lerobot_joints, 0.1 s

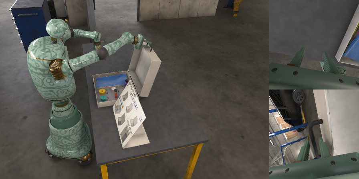R joints 112 1 -104 42 -143 58 -39, 800 -75 422, 92 -7 -39, -38 3 -92, 28. L joints 77 67 -71 114 120 -114 79, 428 336 175, 0 1 -100, -8 -100 -1, 53. Torso joints 333. Base. Camera 160 -1506 1160, 27 74 -61, 94 -33 1
{"right_j1.pos": 111.6, "right_j2.pos": 1.5, "right_j3.pos": -103.9, "right_j4.pos": 42.4, "right_j5.pos": -143.4, "right_j6.pos": 57.6, "right_j7.pos": -39.2, "right_grip.pos": 25, "left_j1.pos": 76.9, "left_j2.pos": 67.4, "left_j3.pos": -71.1, "left_j4.pos": 114.2, "left_j5.pos": 120.4, "left_j6.pos": -114.2, "left_j7.pos": 78.5, "left_grip.pos": 48, "t1.pos": 332.9, "forward.pos": 0.0, "left.pos": 0.0, "turn_left.pos": 0.0}

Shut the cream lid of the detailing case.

{"right_j1.pos": 109.9, "right_j2.pos": -0.9, "right_j3.pos": -102.9, "right_j4.pos": 36.4, "right_j5.pos": -141.9, "right_j6.pos": 54.8, "right_j7.pos": -41.6, "right_grip.pos": 25, "left_j1.pos": 76.9, "left_j2.pos": 67.4, "left_j3.pos": -71.1, "left_j4.pos": 114.2, "left_j5.pos": 120.4, "left_j6.pos": -114.2, "left_j7.pos": 78.5, "left_grip.pos": 48, "t1.pos": 332.9, "forward.pos": 0.0, "left.pos": 0.0, "turn_left.pos": 0.0}
